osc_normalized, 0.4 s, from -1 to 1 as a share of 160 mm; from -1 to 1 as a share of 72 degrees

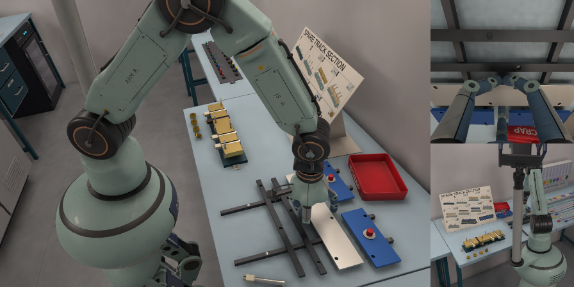R 422 -182 21, 3 0 -100, 48 88 1, 44, tips 0 -9 146, 8 5 146, -62 35 148. Base. Camera 179 -620 677, 7 77 -63, 97 -20 -13

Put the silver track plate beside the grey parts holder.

[-0.014, 0.002, 0.012, 0.000, 0.000, 0.000, 0.37, 0.000, 0.000, 0.000, 0.000, 0.000, 0.000, 0.022, -0.007, -0.006, 0.000, 0.000, 0.000]
